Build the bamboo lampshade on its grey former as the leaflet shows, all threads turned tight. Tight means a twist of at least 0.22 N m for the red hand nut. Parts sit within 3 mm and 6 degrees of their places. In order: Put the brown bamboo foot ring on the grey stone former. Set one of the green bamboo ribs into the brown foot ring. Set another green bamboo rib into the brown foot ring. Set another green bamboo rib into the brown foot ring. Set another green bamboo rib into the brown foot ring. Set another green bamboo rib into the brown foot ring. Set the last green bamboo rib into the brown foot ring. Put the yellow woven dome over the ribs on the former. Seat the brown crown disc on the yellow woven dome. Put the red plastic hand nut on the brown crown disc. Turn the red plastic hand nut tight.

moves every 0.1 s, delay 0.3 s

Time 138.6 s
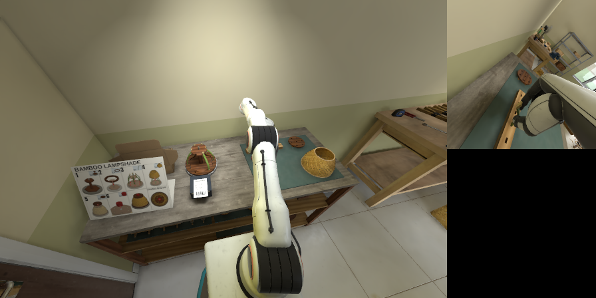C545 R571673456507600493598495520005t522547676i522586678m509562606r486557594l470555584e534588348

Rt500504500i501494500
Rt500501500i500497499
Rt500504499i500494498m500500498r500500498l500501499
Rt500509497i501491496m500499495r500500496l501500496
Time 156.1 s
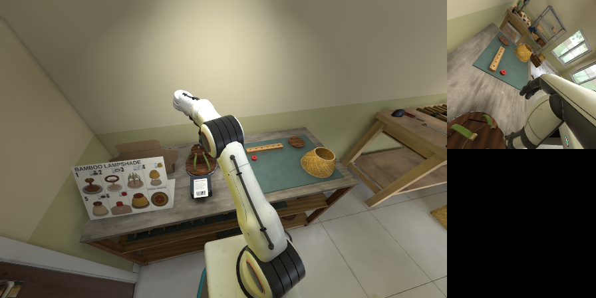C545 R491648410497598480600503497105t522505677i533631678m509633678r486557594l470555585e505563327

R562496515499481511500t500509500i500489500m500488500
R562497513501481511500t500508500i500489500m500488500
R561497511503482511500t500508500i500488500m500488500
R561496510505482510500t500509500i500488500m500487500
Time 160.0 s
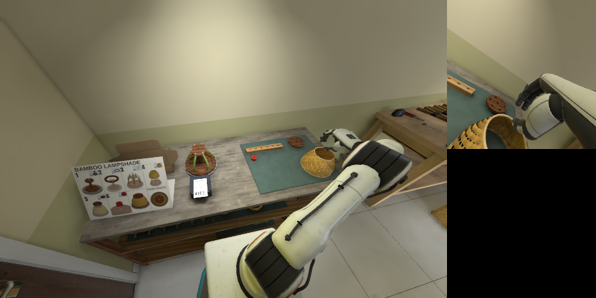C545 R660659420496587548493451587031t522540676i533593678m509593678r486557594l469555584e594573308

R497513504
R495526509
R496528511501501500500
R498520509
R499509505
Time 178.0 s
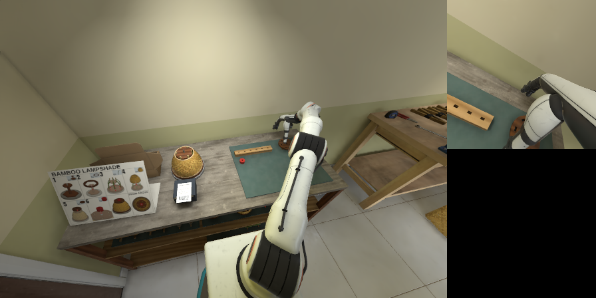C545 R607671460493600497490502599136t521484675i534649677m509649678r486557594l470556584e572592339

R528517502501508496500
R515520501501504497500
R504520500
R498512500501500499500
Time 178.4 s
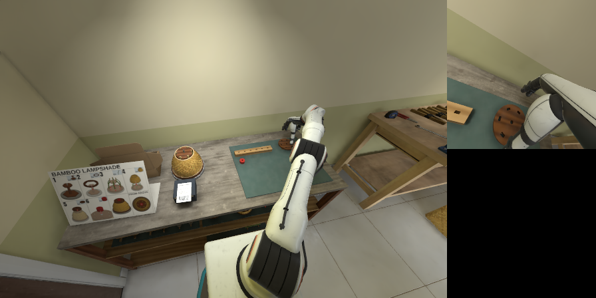C545 R621676462498600499503501600136t521484675i534649677m509649678r486557594l470556584e575598340

hold
hold
hold
hold
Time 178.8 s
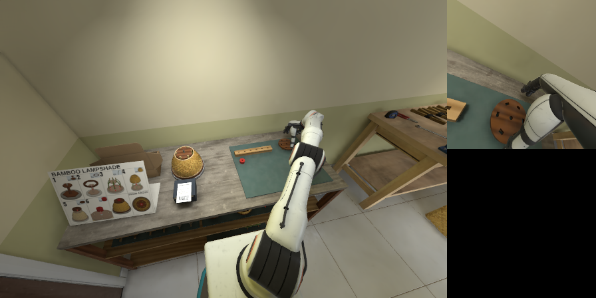C545 R624683462499600500505500600136t521484675i534649677m509649678r486557594l470555584e576603340

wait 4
R498498499
hold
R498498498
hold
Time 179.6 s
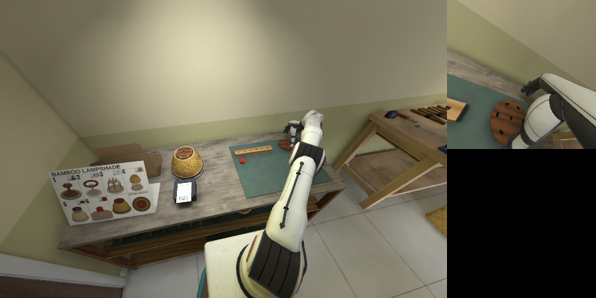C545 R624683462500600500505500600136t521484675i534649677m509649678r486557594l470555584e576603340

R499498499
hold
hold
hold
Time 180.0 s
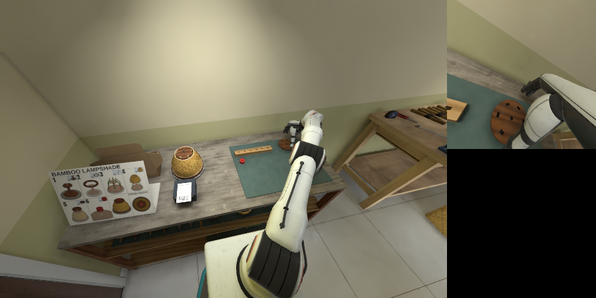C545 R623683462500600500505500600136t521484675i534649677m509649678r486557594l470555584e576602340

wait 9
R499513496501500499500
R499527495
R499530495
R499522498
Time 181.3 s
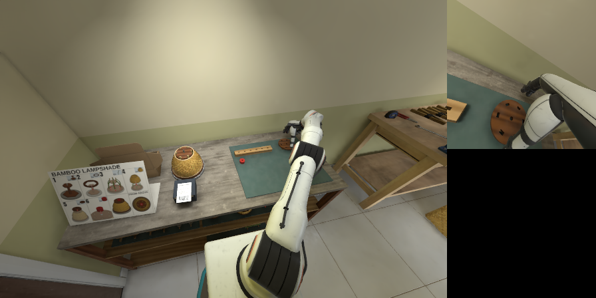C545 R623683462500600500505500600136t521484675i534649677m509649678r486557594l470555584e576602340

R499510499
hold
hold
hold
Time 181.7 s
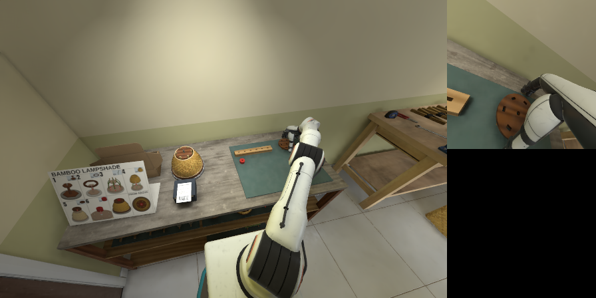C545 R623694461500600500505500600136t521484675i534649677m509649678r486557594l470555584e576604341

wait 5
Rt500506502i500496501m500499500
Rt500510502i500491501m500495500
hold
Rt500505500i500495500m500495500
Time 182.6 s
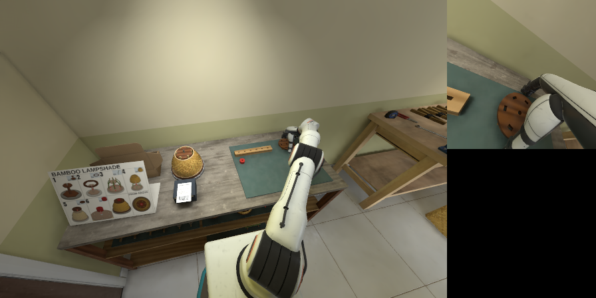C545 R623695461500600501505499600136t521484675i534649677m509649678r486557594l470555584e576605341

Rt500503500i500495500m500495500
Rt500503500i500495500m500495500
Rt500504500i500495500m500495500
Rt500499500i500501500m500495500
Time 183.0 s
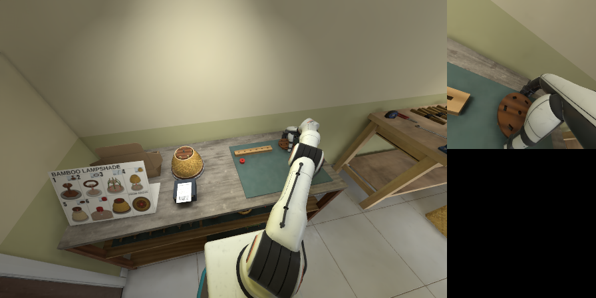C545 R623695461500600501505499600127t521494677i534640678m509644678r486557594l470555584e576605341

Ri500501500m500495500
Rm500495500
Rt500503500i500497500m500499500
Rt500514502i500493501m500496500r500501497l500500498
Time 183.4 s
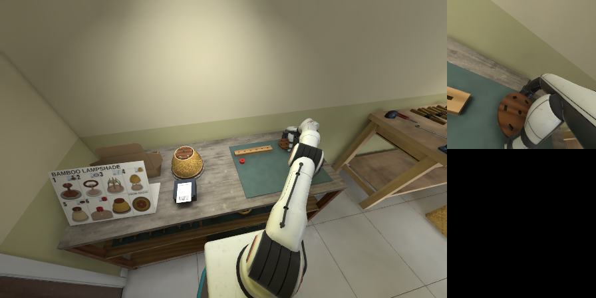C545 R623695461500600501505499600121t521494677i534637678m509637678r486557594l470555584e576605341

Rt501524502i499489501m500491500r500500496l501500496
Rt501527502i499487502m500487500r500500496
Rr500500496l501501496
R499493499t501526501i499485501m500486499r500500496l501501496
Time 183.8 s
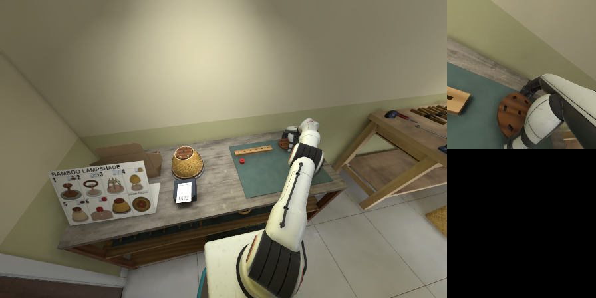C545 R623695461500600501505499600119t521495677i534635678m509636678r486557594l470556584e576605341

R499486499r500501496
R495478499r500501496l500501497
R488473499499498500500m500487500r500501496l500501497
R472472501498494500500
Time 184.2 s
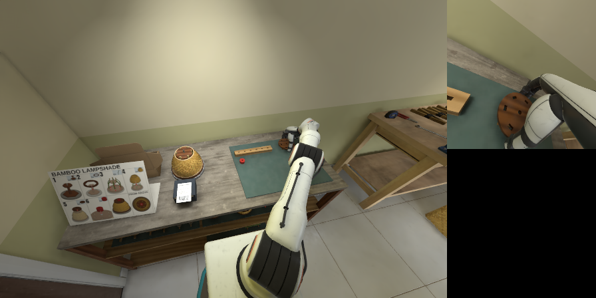C545 R623694461500600501505499600116t521497677i534635678m509635678r486557588l470556579e576604340

R455477501497491501500r500501496l500501497
R442481500496489501500
R439483499495488501500
R438484497495487502500r499502499l500501499
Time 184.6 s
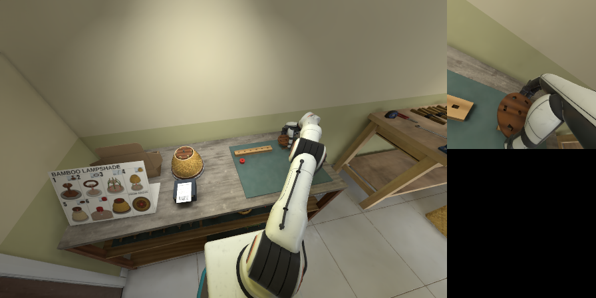C545 R617684461500600500501500600116t521496677i534634678m508634678r486558583l470558575e573596340

R437485495496487503500
R438485493497488502500
R437485491497488502500t500527502r500502499
R439486491497489502500
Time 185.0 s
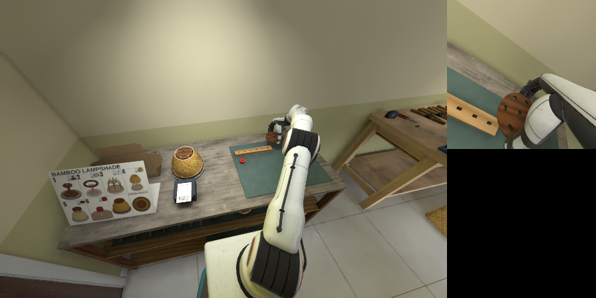C545 R591677461500600494483506598116t521497677i534634678m508634678r486559580l469559573e564586341

R438486490497489502500
R438486489498489502500
R439485489499489502500
R439485489499489502500
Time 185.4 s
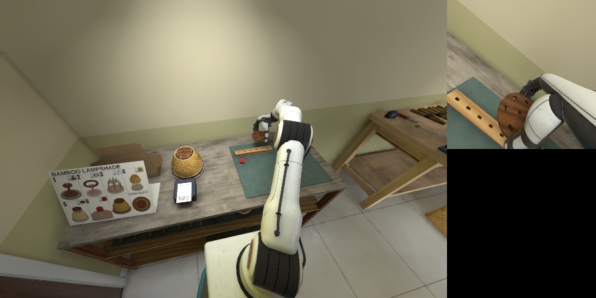C545 R564671458499599490466509594116t521496677i534634678m508634678r486561580l469559572e554577339

R438485489499489502500
R439486489500490501500
R439485489501490501500
R439485488502490501500
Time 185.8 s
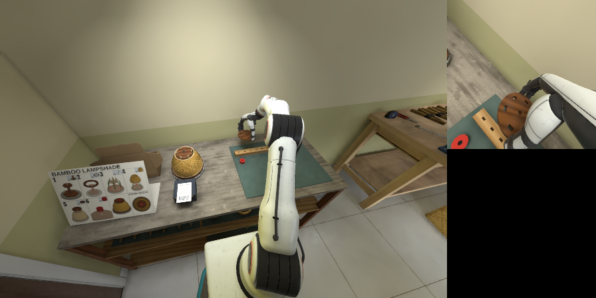C545 R537665454500599488451510586116t521496677i534634678m508634678r486561579l469559572e544569337

R439486488502490502500
R439486487502490502500
R441486486502490501500
R441485484503490501500
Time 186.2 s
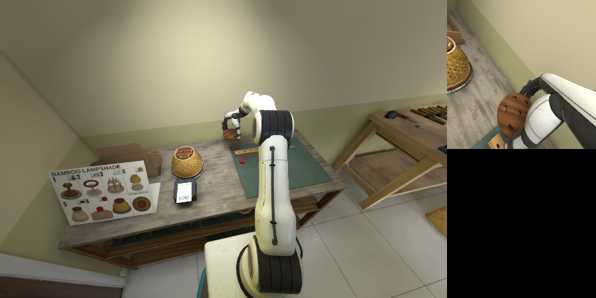C545 R511660449501600490438508578116t521496677i534634678m508634678r486561579l469559572e534564334

R441486483503490502500
R441487480503490502500t502527502
R443488478503491502500
R448491475503492502500
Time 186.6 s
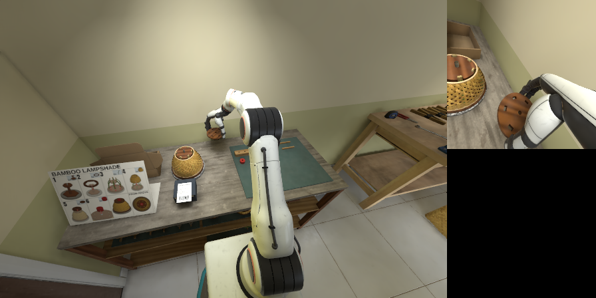C545 R484654443502600494426505568116t521496677i534634678m508634678r486561579l469559572e524560330

R457495474502493501500
R469499475
R481502479500499501500
R493502486
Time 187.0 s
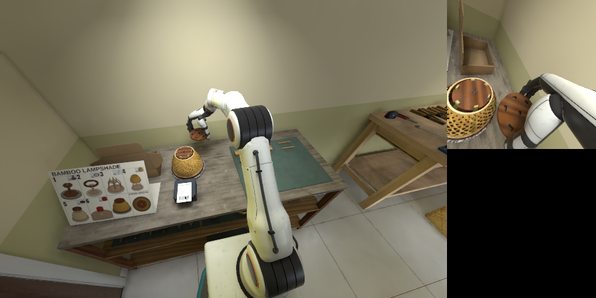C545 R457649433501600500417501555116t521496677i534634678m508634678r486561579l469559572e515556324

hold
R501499499
hold
hold
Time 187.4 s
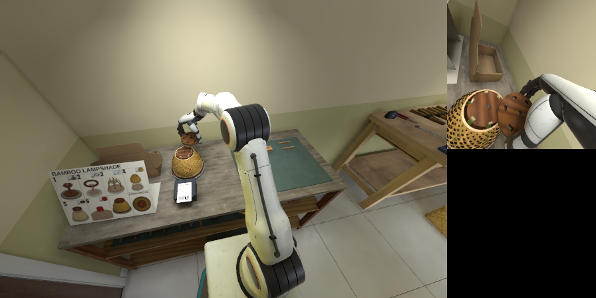C545 R449650426501600500416500554116t521496677i534634678m508634678r486561579l469559572e513554320

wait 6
R502499499
R503499500
hold
hold
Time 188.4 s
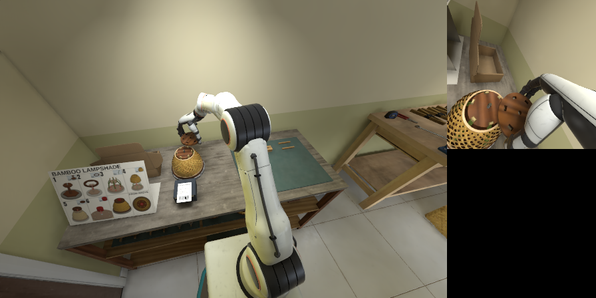C545 R449650426500600500416500554116t521496677i534634678m508634678r486561579l469559572e513554320

R496499488
R491500476
R487501467
R486502466501501500500
